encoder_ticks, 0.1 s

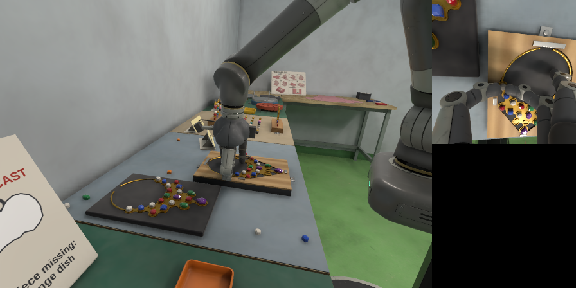R joints -57 27 -37 112 1 54 66, 513 191 827, 3 -8 -100, 37 -92 9, 6, tips 0 -18 158, 30 100 174, 0 12 160, -30 100 173. Torso joints 624. Base. Camera 217 747 1134, 50 -80 -33, -84 -54 5
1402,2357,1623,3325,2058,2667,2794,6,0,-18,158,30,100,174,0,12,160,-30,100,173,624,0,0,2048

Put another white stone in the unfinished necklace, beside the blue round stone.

1402,2357,1623,3325,2059,2666,2794,0,0,-15,157,30,100,174,0,7,158,-30,100,173,624,0,0,2048
